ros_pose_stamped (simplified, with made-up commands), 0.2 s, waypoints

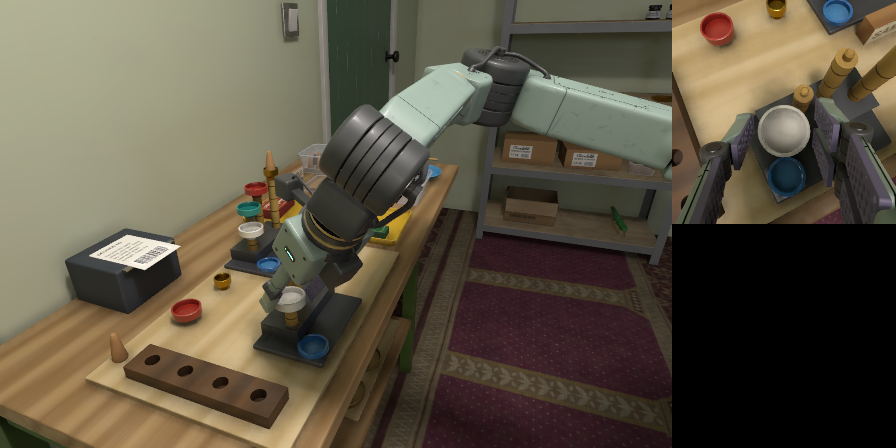R 659 420 89, 58 -10 -81, -17 -99 0, 49. Camera 325 726 395, 58 -69 -43, -77 -63 -3
pose: {position: {x: 0.6588, y: 0.4202, z: 0.0888}, orientation: {x: 0.948, y: -0.082, z: 0.306, w: 0.026}}
gripper: {position: 0.0490}

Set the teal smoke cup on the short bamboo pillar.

pose: {position: {x: 0.6594, y: 0.4189, z: 0.1118}, orientation: {x: 0.948, y: -0.082, z: 0.306, w: 0.026}}
